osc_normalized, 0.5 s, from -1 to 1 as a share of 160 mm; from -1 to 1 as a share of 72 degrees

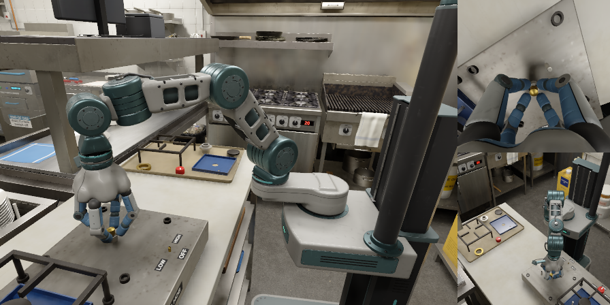R 580 294 1005, 0 -1 -100, -98 -17 0, 23, tips 0 -21 157, 21 0 157, 0 21 158, -21 0 158. Base. Camera 269 750 1400, 10 -92 -39, -99 -12 2

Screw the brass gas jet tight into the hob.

[0.000, 0.001, 0.005, 0.000, 0.000, -0.026, 0.82, 0.000, 0.026, 0.006, -0.026, 0.000, 0.007, 0.000, -0.032, 0.000, 0.029, 0.000, 0.000, 0.000, 0.000, 0.000]
